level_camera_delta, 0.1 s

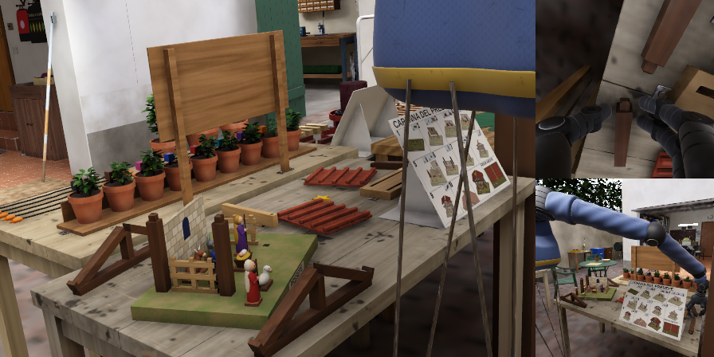R 456 528 1966, -26 96 9, -42 -3 -91, 37, tips 0 -30 176, 15 29 178, -15 29 178. Base. Camera 554, -2 26 96, 100 9 0

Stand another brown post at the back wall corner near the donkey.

R500501500500500500498t500501500i500498501m500498500 B500500500
